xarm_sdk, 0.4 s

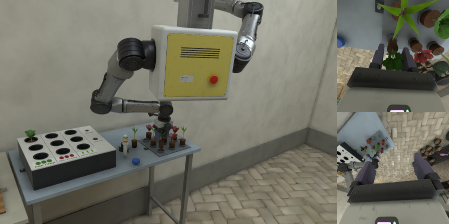R 545 -248 654, 0 0 -100, 0 -100 0, 94. L 263 21 103, 11 4 -99, 34 -94 0, 41. Base. Camera -1007 407 706, 90 -29 -33, -29 -96 7
right.set_servo_cartesian([544.7, -248.2, 653.9, 180.0, 0.0, 0.0])
right.set_gripper_position(850)
left.set_servo_cartesian([262.9, 21.1, 102.7, 179.9, -7.0, 20.1])
left.set_gripper_position(366)
base.move(0.0, 0.0, 0.0)

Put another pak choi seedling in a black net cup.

right.set_servo_cartesian([544.8, -248.1, 654.0, 180.0, -0.1, 0.0])
left.set_servo_cartesian([272.9, 83.5, 169.0, 179.9, -7.0, 20.1])
left.set_gripper_position(349)
base.move(0.1, 0.0, 0.0)
